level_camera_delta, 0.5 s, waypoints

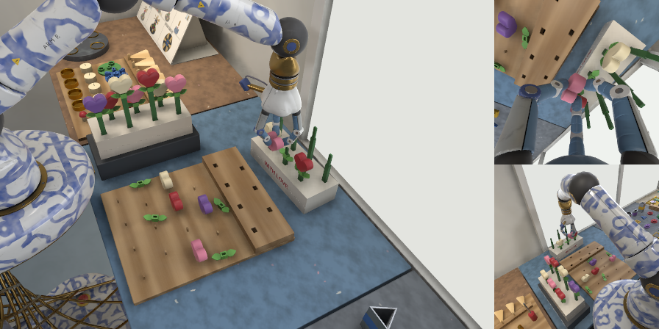R 92 623 711, 0 100 -1, 86 1 52, 26, tips 0 -23 147, 18 10 146, -17 10 146. Base. Camera 792, 2 71 70, 100 -4 0

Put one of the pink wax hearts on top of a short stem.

R535510528501498499499t500502500i501500500m499500500 B500500500
